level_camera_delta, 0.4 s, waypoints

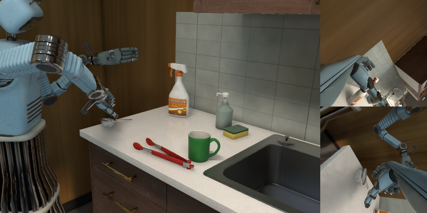R -214 441 1334, 61 76 22, -40 6 92, 87, tips 16 37 127, 26 141 128, 7 141 128, -10 63 70, -21 61 61. L -181 219 1614, 49 -5 -87, -86 16 -49, 108, tips 16 -23 126, 25 -155 127, 7 -155 127, -11 -156 122, -28 -156 103. Camera 523, 0 30 96, 100 0 0

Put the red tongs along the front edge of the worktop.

R587491396505556501501t500500499i500500500m500500500r500500501l501500501 L500500499500500500500
